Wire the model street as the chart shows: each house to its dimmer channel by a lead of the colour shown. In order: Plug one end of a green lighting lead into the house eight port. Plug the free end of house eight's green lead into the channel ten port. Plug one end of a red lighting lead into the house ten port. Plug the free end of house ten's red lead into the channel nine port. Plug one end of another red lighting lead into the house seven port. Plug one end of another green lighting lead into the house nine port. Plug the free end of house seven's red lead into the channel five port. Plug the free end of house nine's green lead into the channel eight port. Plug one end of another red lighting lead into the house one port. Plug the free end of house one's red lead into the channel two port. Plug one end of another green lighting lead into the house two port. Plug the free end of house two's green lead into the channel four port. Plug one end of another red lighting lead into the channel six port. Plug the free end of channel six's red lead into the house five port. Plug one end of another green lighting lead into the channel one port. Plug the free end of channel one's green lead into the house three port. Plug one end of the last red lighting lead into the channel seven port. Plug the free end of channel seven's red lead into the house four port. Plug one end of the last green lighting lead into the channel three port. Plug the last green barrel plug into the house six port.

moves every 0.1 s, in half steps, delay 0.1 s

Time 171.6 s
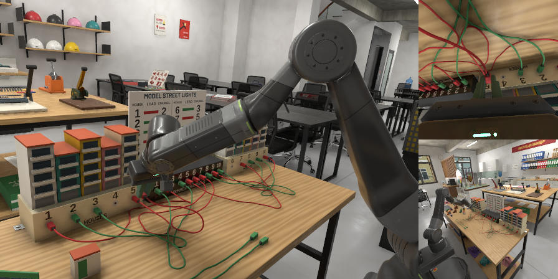C515 R457593434469586540421501439012e547493383

R458560521498484501500
R478536520
R491516515
R498508507501500502500
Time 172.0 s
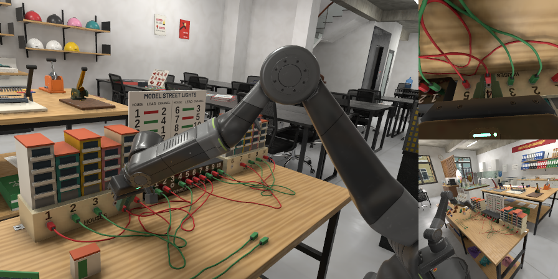C515 R445604436464586535430500428012e537502386

hold
R503498500
hold
hold
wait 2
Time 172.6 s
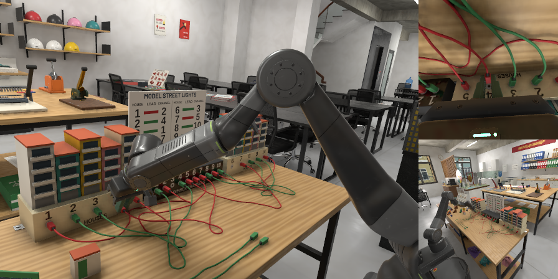C515 R445605437463586535430500428012e536503387

R503496500
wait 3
R498496507
R492494512
R490496513
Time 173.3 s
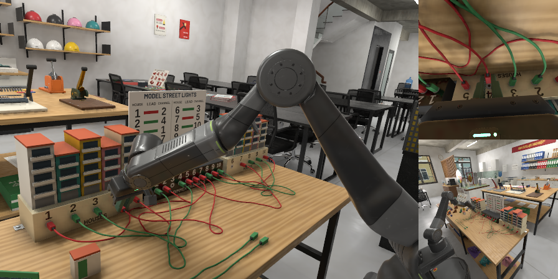C515 R444605438463586535430500428012e536504387

R492498512
R492498512
R488498514
R487496516
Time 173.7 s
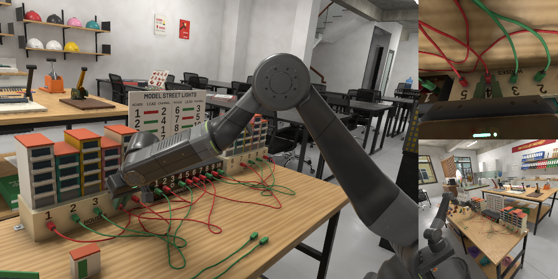C515 R442605440464586535430500428012e534506388

R485496520
R485496517
R488496514503500503500
hold
